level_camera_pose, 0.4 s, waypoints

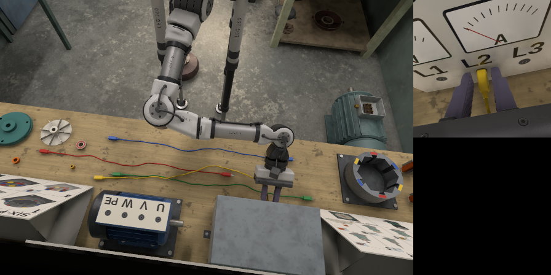R 229 798 180, -9 63 -77, -99 1 12, 25. Camera 854, 4 89 46, 100 -4 0
R557699295491563423401501512025

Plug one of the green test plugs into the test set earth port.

R560690306500564423400501500025
